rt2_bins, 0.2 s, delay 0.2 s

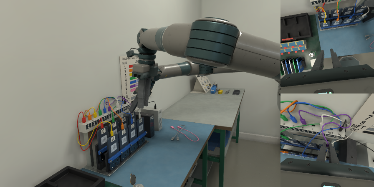R 848 102 226, 57 2 -82, 4 -100 0, 12. L 621 373 347, 14 0 -99, 0 -100 0, 27. Base. Camera 222 1080 566, 49 -85 -21, -87 -49 -5

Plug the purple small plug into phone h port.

0 128 128 128 128 127 128 201 126 110 108 127 106 123 151 128 128 128
